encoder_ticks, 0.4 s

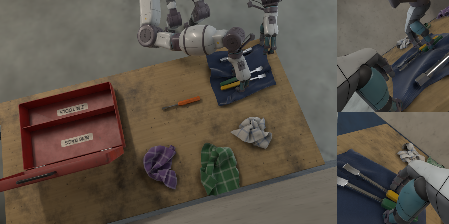R joints 95 20 -52 94 30 -92 48, 861 8 822, -1 -1 -100, 100 4 -1, 59, tips 21 18 154, 30 97 155, 5 97 154. L joints 57 42 -19 129 26 -70 31, 733 206 837, 41 -9 -91, -89 19 -42, 60, tips 21 -18 153, 30 -98 155, 6 -98 154. Torso joints 283. Base. Camera 1279 -448 2020, -29 5 -96, 30 95 -4
3133,2270,1451,3118,2391,996,2598,59,21,18,154,30,97,155,5,97,154,2702,2528,1834,3518,2343,1254,2397,60,21,-18,153,30,-98,155,6,-98,154,283,0,0,2048

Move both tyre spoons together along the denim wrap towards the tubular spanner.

3133,2270,1452,3119,2391,995,2598,58,21,19,153,30,97,155,5,97,154,2702,2528,1834,3519,2342,1254,2396,65,19,-14,153,30,-98,155,6,-98,154,283,0,0,2048
